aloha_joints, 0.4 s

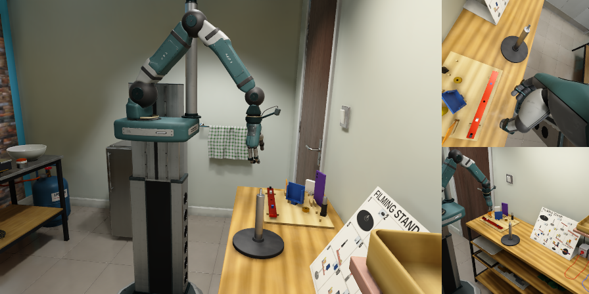R joints -87 33 111 36 111, 54 484 245, -55 25 -80, 73 -32 -60, 55, tips 15 11 124, 24 82 125, 7 82 126. Torso joints 836. Base. Camera 1158 463 511, -97 -12 -21, -13 99 2
[-1.525, 0.576, 1.934, 0.625, 1.939, 0.58, 0.015, 0.011, 0.124, 0.024, 0.082, 0.125, 0.007, 0.082, 0.126, 0.836, 0.000, 0.000, 0.000]

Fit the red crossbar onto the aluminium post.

[-1.521, 0.577, 1.934, 0.626, 1.935, 0.58, 0.015, 0.011, 0.124, 0.024, 0.082, 0.125, 0.007, 0.082, 0.126, 0.836, -0.058, 0.000, -0.007]
